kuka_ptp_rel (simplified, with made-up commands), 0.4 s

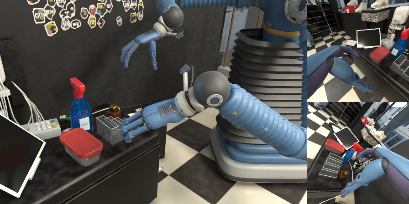R joints 103 11 -92 103 37 -73 81, 733 244 688, 18 11 -98, 91 35 21, 116, tips 15 -25 139, 23 108 143, 6 108 142, -11 109 137. L joints 24 40 25 104 57 -76 31, 708 620 635, 26 -52 -81, -90 -44 -1, 108, tips 15 20 141, 23 -103 142, 6 -103 142, -10 -104 137. Torso joints 124. Camera 715 1250 1045, -4 -89 -46, -100 2 4

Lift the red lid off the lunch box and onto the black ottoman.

R: PTP_REL {A1 -2.45, A2 -6.40, A3 -1.40, A4 -11.17, A5 -4.64, A6 12.31, A7 -4.31}
L: PTP_REL {A1 0.34, A2 -9.48, A3 1.77, A4 -3.62, A5 -3.18, A6 10.53, A7 3.59}
SET_torso({t1 -1.1})
